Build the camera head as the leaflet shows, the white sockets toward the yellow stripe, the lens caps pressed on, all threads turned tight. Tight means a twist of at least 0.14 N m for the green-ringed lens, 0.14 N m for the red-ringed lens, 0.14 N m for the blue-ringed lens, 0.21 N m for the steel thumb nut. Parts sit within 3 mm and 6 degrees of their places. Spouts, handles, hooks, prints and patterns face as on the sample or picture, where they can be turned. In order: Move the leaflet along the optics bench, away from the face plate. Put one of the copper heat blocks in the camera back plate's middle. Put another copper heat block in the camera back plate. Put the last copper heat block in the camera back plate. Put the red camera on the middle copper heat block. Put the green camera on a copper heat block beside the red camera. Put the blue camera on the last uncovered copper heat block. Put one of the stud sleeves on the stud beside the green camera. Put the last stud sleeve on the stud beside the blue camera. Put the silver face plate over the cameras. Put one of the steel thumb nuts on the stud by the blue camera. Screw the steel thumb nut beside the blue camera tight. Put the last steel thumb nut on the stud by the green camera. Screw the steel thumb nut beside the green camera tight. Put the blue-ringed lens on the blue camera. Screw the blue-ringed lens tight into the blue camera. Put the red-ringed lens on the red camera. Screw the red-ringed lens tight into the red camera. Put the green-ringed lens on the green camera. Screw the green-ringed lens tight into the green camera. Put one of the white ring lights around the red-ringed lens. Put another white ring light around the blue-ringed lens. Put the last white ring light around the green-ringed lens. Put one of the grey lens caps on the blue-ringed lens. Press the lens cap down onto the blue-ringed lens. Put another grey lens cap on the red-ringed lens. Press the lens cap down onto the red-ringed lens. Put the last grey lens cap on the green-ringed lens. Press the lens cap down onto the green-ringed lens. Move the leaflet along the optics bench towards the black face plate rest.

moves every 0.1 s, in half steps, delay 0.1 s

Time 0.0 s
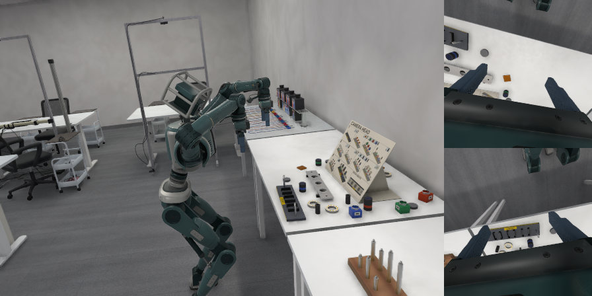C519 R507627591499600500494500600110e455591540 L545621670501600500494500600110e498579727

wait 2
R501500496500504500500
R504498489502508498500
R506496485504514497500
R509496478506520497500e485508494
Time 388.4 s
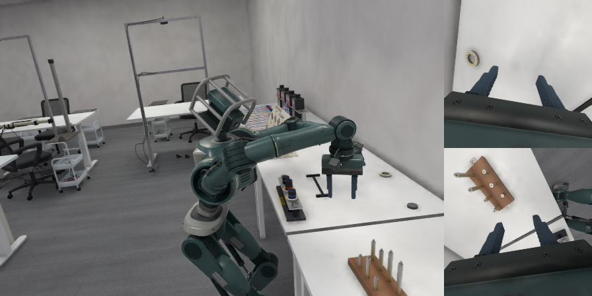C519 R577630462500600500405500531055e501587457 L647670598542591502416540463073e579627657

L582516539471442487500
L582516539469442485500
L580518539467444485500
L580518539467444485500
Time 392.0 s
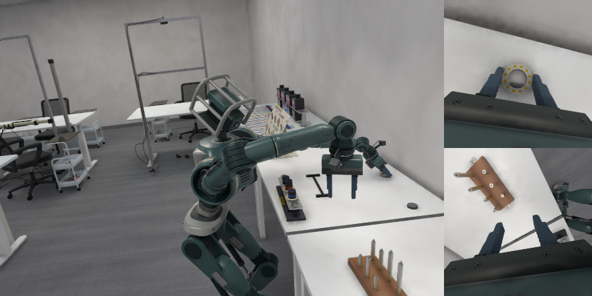C519 R577630462500600500405500531055e502587457 L690688619559580503503501400054e585640639

L460430491515532518500
L431434485518546523500
L410442483518552525500
L399454480516554526500
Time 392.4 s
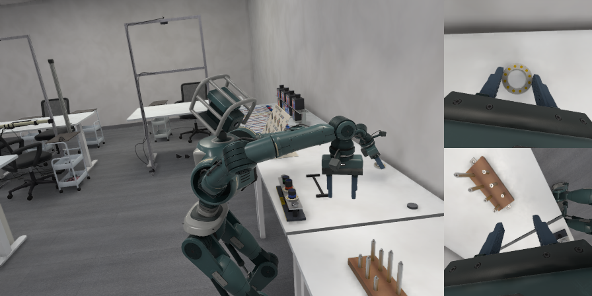C519 R577630462500600500405500531055e502587457 L679674617549587498476511403054e584634645

L395466477515554526500
L392472475512556524500e479480546
L390476476508558523500e481482542
L387482476506558523500
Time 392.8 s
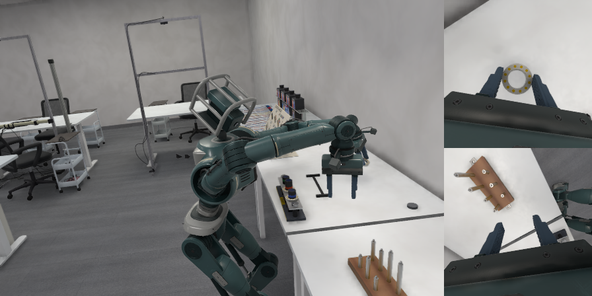C519 R577630462500600500405500531055e501586457 L656666612531595491437513423054e579629658

L387484476502558522500
L389484476499558520500
L387488476497560521500
L387490476495560519500
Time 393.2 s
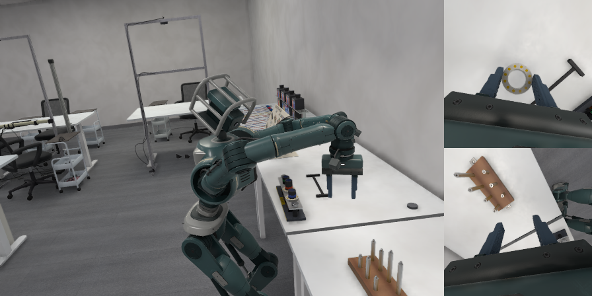C519 R577630462500600500405500531055e501586457 L631663607511598484409503459054e574628666

L387492476491560518500
L387492476487560516500
L386494475484558515500
L386494475482558513500
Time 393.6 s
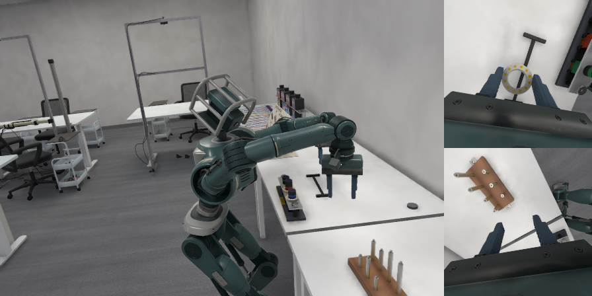C519 R577630462500600500405500531055e501586457 L603661601488596476401490509054e569630674

Re500500502 L386494475480556514500e481506521
L387498476476556512500e481506521
L387498476473556511500
L387500476471554511500
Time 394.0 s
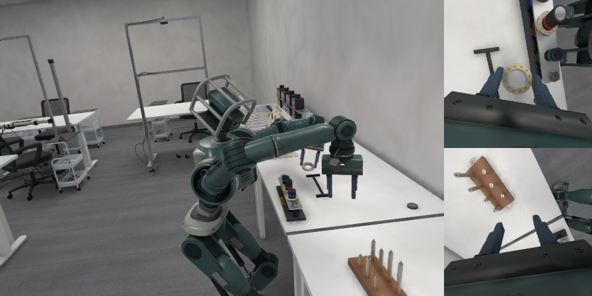C519 R577630462500600500405500531055e502587457 L582660597471591470412488547054e566631677

L395504477471548509500
L407506479471542509500
L431506485477530506500
L458506491485520505500
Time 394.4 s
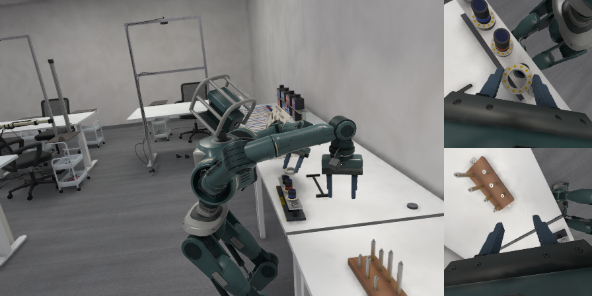C519 R577630462500600500405500531055e502586457 L560661592455582465434496575054e563635680

L477506494492512503500
L489506496496506501500
L496504499
hold
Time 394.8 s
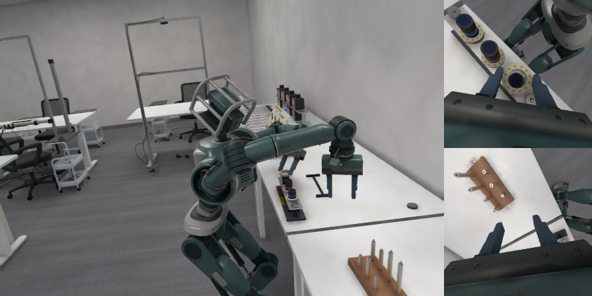C519 R577630462500600500405500531055e502587457 L555662591451580464441500581054e562636681

hold
L502512502
L503524504
L500522502
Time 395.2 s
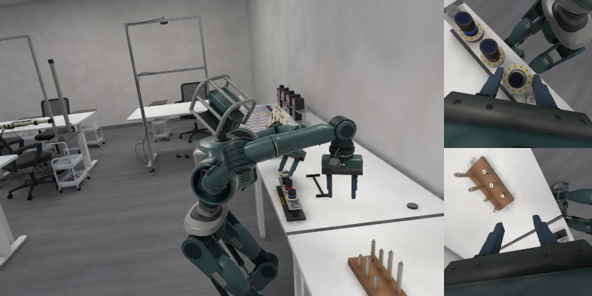C519 R577630462500600500405500531055e502587457 L556664591451580464441500580054e562636681

L500512500
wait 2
L500500500
hold
L500504500
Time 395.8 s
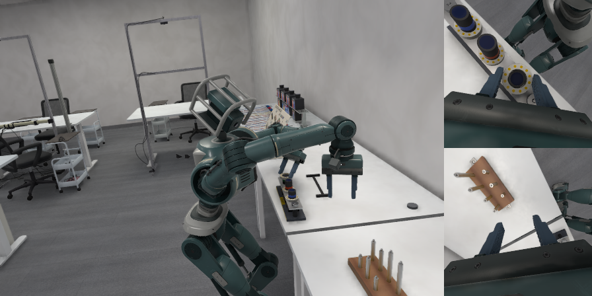C519 R577630462500600500405500531055e501587457 L556667591451580464441500580054e561637682

L500518500
L500534500
L500534500
L500526500
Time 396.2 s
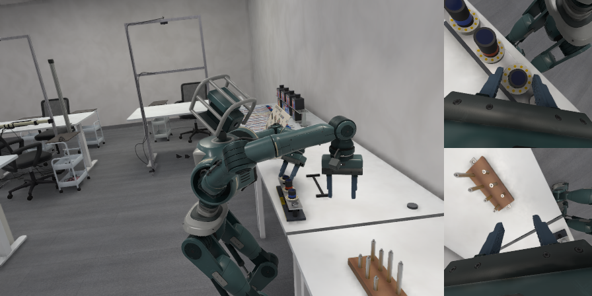C519 R577630462500600500405500531055e501587457 L556672591451580464441500580054e560639682

L500516500
L500510500
hold
hold
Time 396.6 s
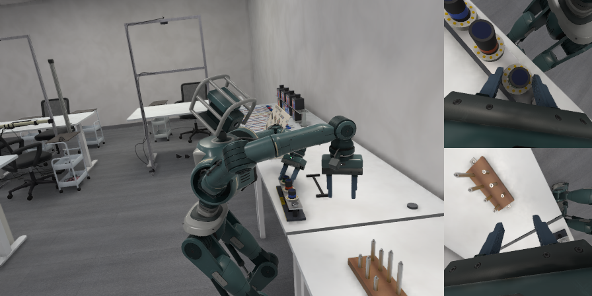C519 R577630462500600500405500531055e502586457 L556674591451579464441500580054e560640682

hold
L500500500500500500500
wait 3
L500500500500500500512
hold
hold
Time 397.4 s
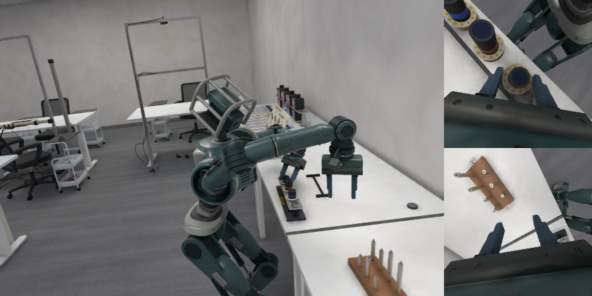C519 R577630462500600500405500531055e501587457 L556674591451579464441500580059e560640683

hold
L500490500
L500464500
L510448511504496499500
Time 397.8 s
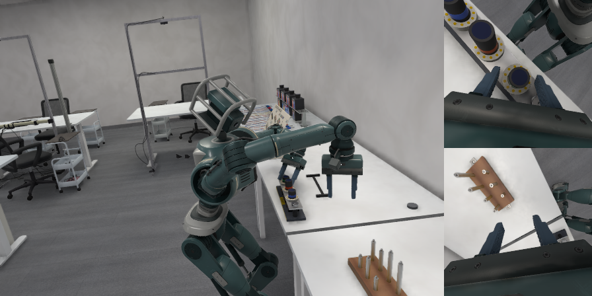C519 R577630462500600500405500531055e501587457 L556674591451579464441500580066e560640683

L532456535512488498500
L552472558518482499489
L563490573522476498500
L570504579524474498500
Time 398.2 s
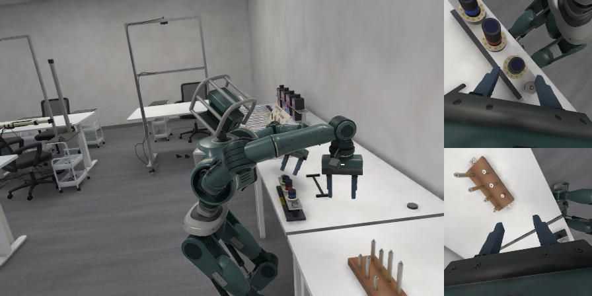C519 R577630462500600500405500531055e502587457 L564664601456583467432493573060e556635686

L572512581524472496500
L572516581524472496500
L572516581523472494500
L572518581521472494500
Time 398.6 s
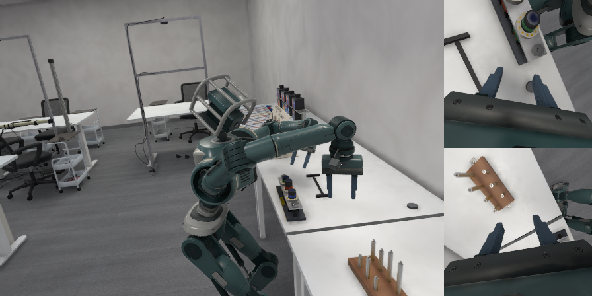C519 R577630462500600500405500531055e501587457 L580666619464590473418484555055e552634689

L572518581521470494500
L574520581521470492500
L574520581521470490500
L574520581519470491500e504496499
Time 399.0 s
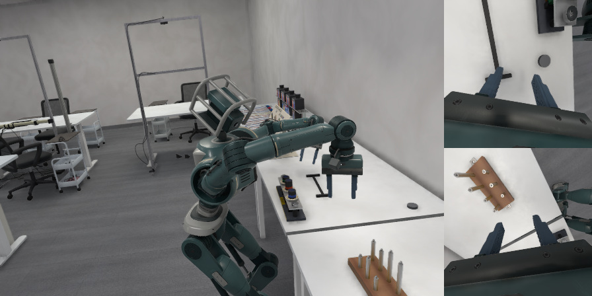C519 R577630462500600500405500531055e501587457 L594669634473594479408481535055e550634690

L572520581519468491500e508494497
L574520581519468491500
L574522581516470489500
L574524581516470487500
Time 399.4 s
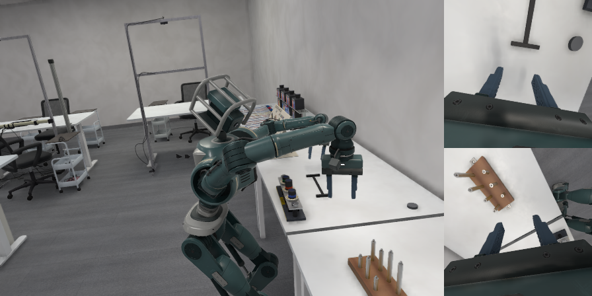C519 R577630462500600500405500531055e501587457 L610673652483598487402484509055e552633689

L574524581516468487500
L572526577514468487500
L567526572512472488500
L557524559512476490500
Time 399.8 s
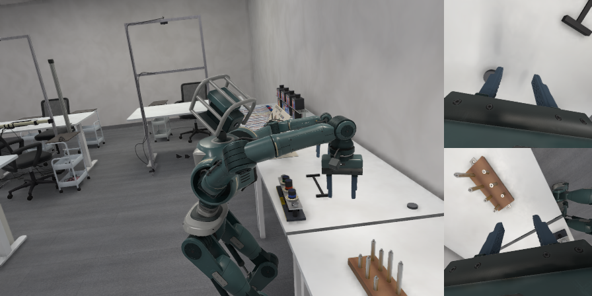C519 R577630462500600500405500531055e501587457 L628679672494600495402493481055e558635685

L539520540509484490500
L524516522505490493500
L514512512503494495500
L507508505
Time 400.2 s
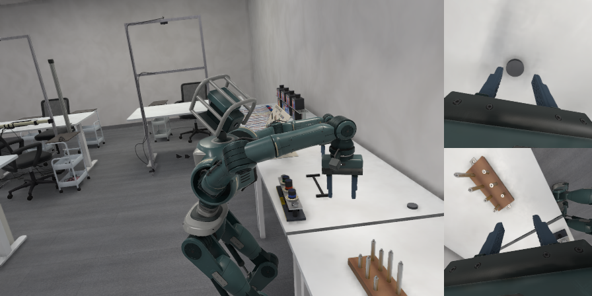C519 R577630462500600500405500531055e501587457 L635683680499600499405499470055e560636682

hold
hold
L500518498
L500534498
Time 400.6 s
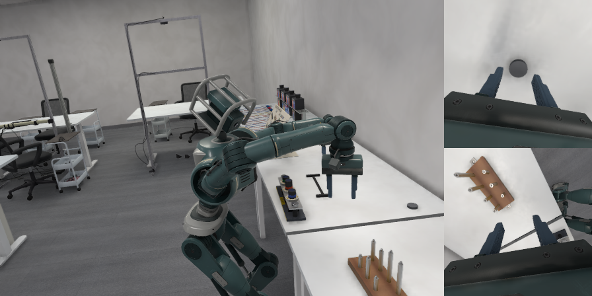C519 R577630462500600500405500531055e501587457 L636684680500600500405500469055e561636682

L500534500
L500524500
L500516498
L500510498
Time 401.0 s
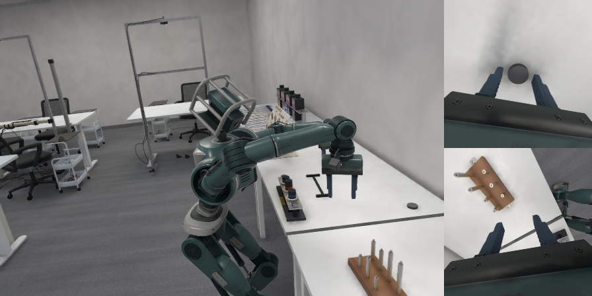C519 R577630462500600500405500531055e501587457 L636690680500600500405500469055e560638682

L500504500
hold
hold
L500500500500500500460
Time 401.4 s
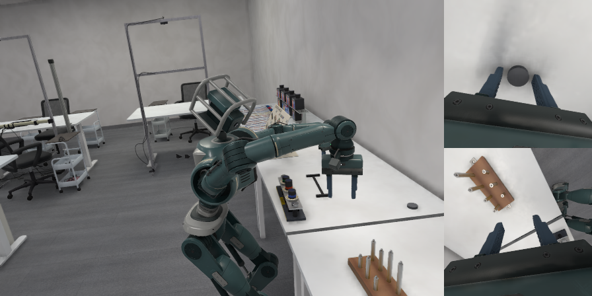C519 R577630462500600500405500531055e501587457 L636691680500600500405500469055e560638682

L500500500500500500460
L500500500500500500460
L500500500500500500460
L500500500500500500461
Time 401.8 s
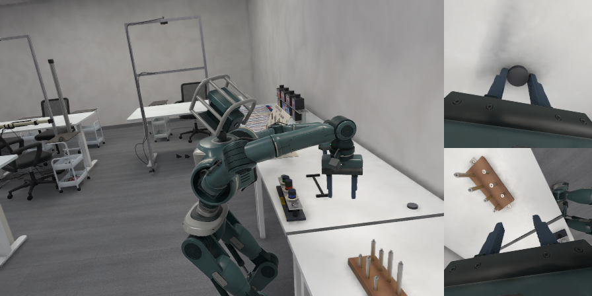C519 R577630462500600500405500531055e501587457 L636691680500600500405500469038e560638682

hold
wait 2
L497470496500506500500
L494440489500514500500
L481426469500522500500
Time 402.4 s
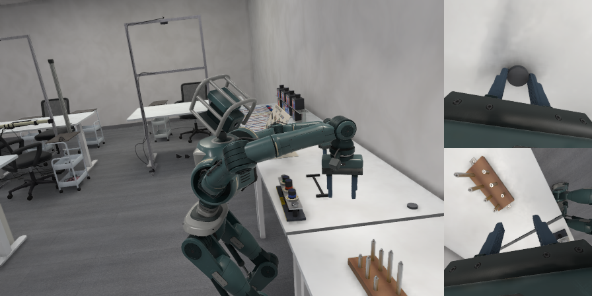C519 R577630462500600500405500531055e501587457 L635687679500600500404500472038e560637683

L467426447500532500500
L458434430500536500500
L452446421500536502500
L448456418498536502500
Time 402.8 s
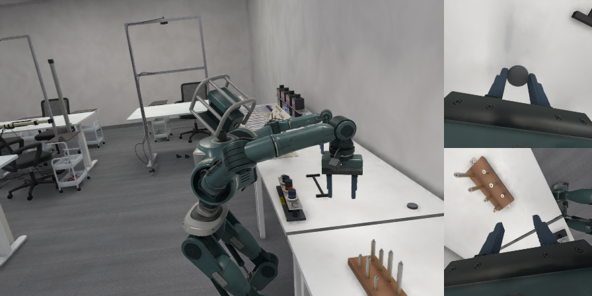C519 R577630462500600500405500531055e502587457 L628672667501600500400501496038e557634686

L447462414498536502500e493490507
L447466412498536502500e502490500
L444470410498536502500e505494493
L444476408498536500500e509494490
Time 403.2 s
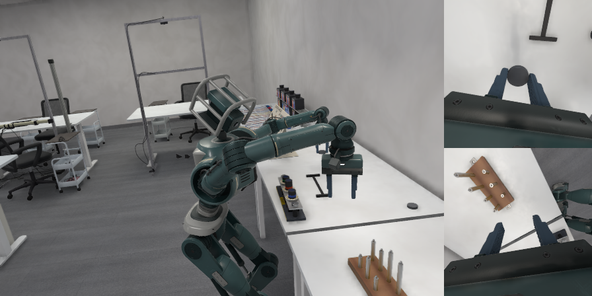C519 R577630462500600500405500531055e502586457 L616663648500600500403500524038e555632687

L444478408500536500500
L444480408500536502500
L444482408498536502500
L446482408498538502500e535488468
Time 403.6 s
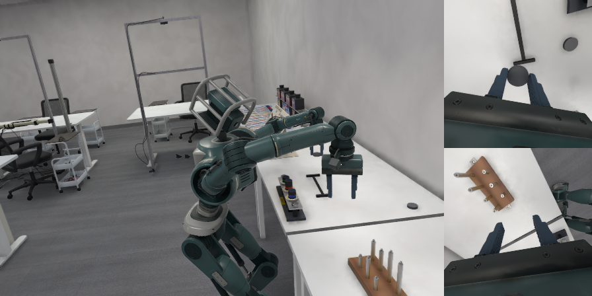C519 R577630462500600500405500531055e502586457 L602658626501600500415500552038e561630682

L444484408498536502500e536478463
L444488406498536500500e536466460
L444490408498536500500e535460456
L444490408500536502500e540462447
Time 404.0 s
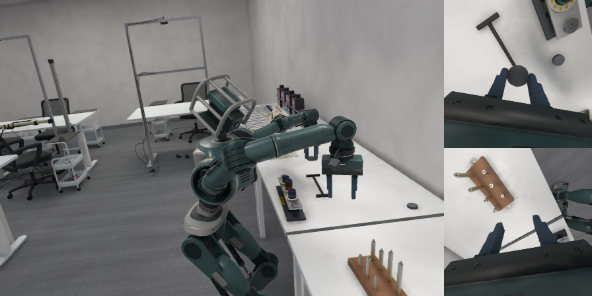C519 R577630462500600500405500531055e501587457 L591655608501600500431500572038e567626676

L444494408500536502500e544472436
L444496408498536500500
L444496408498536500500
L444500408498536500500
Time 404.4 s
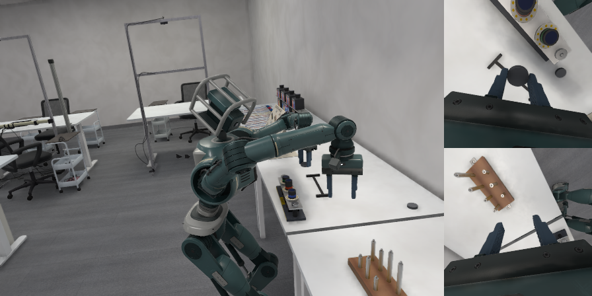C519 R577630462500600500405500531055e501586457 L576654585500600500456500590038e578618657

L444502408498536500500
L444506410500536500500e526486402
L446512410500536502500e520488399
L450518417498532502500
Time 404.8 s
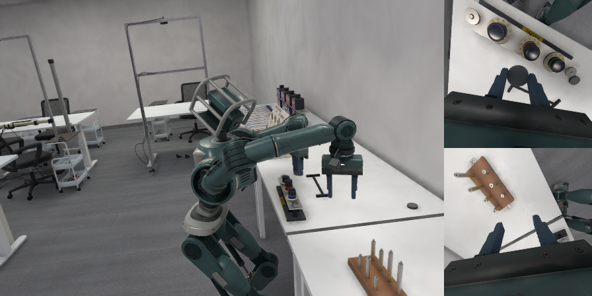C519 R577630462500600500405500531055e502587457 L564655564500600501483499599038e584616635

L456524428498528500500
L469524450498522500500
L483522472498514500500
L494518489500508500500
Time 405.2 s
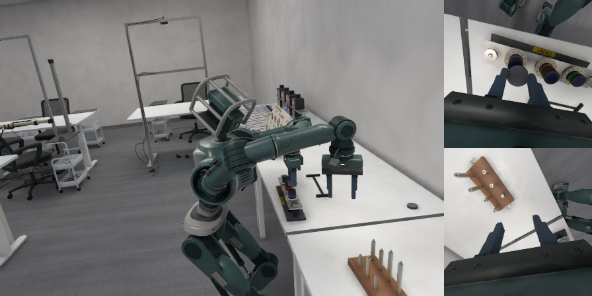C519 R577630462500600500405500531055e501586457 L557660553500600500499500600038e585617622

L497512496500504500500
L500506498500502500500
hold
hold
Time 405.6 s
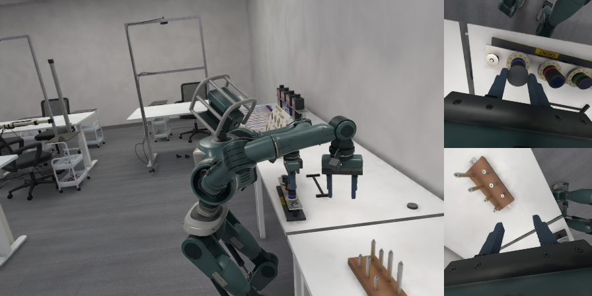C519 R577630462500600500405500531055e501586457 L556662552500600500502500600038e586618620

hold
L498508500
L496518501
L498518500
L500510500
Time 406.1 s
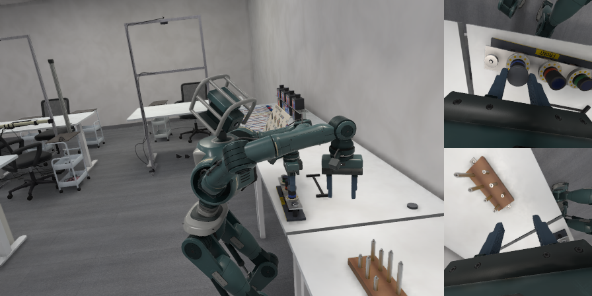C519 R577630462500600500405500531055e501586457 L556665552500600500502500600038e586620620

L500504500
hold
hold
L500504500
L500508500
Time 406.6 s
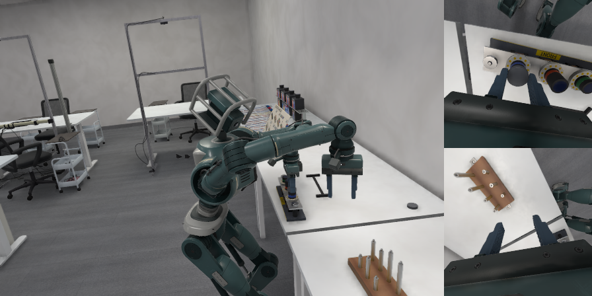C519 R577630462500600500405500531055e501586457 L556665552500600500502500600038e586620620

hold
L500502500
hold
hold
L500502500500500500511
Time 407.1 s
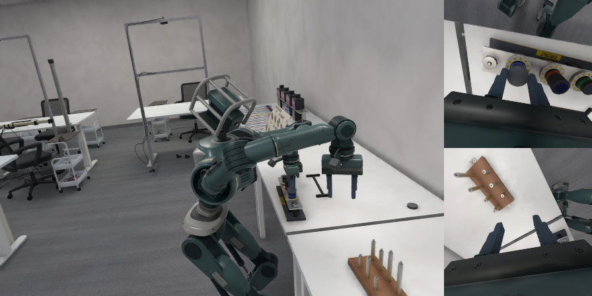C519 R577630462500600500405500531055e501586457 L556666552500600500502500600038e586621620

hold
hold
hold
L500494500
L500484500
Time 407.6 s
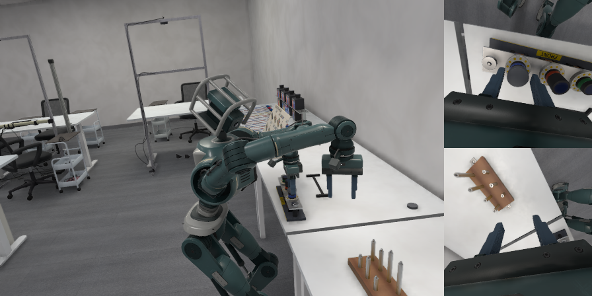C519 R577630462500600500405500531055e501586457 L556667552500600500502500600049e586621620

L500480500
L500484500
L500492500
hold
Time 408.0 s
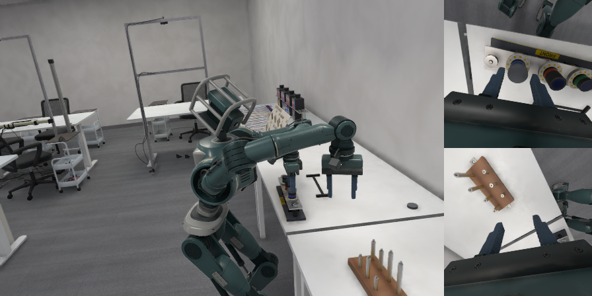C519 R577630462500600500405500531055e501586457 L556663552500600500502500600049e586619620

hold
L500500500500500500465
hold
hold
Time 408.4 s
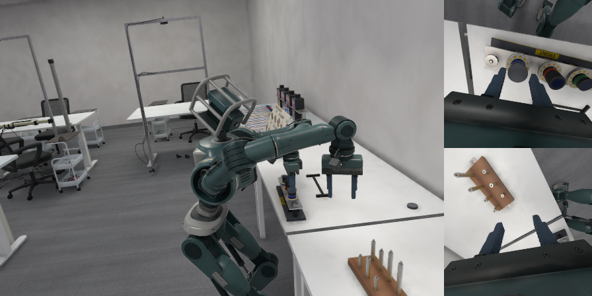C519 R577630462500600500405500531055e501586457 L556663552500600500502500600035e586619620

hold
hold
hold
L500502500
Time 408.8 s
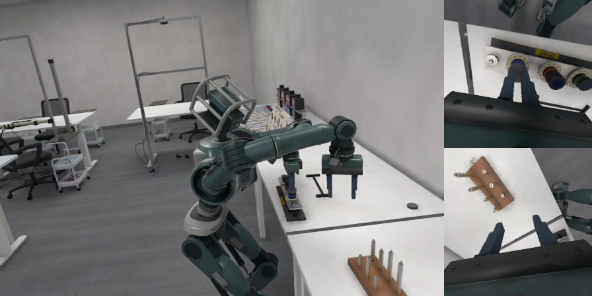C519 R577630462500600500405500531055e501586457 L556663552500600500502500600014e586619620

L500508500
L500514500
L500514500
L500514500
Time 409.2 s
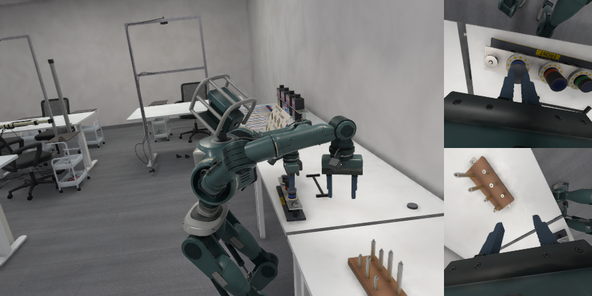C519 R577630462500600500405500531055e501586457 L556664552500600500502500600014e586620620

L500518502
L500520502
hold
L500522502
hold
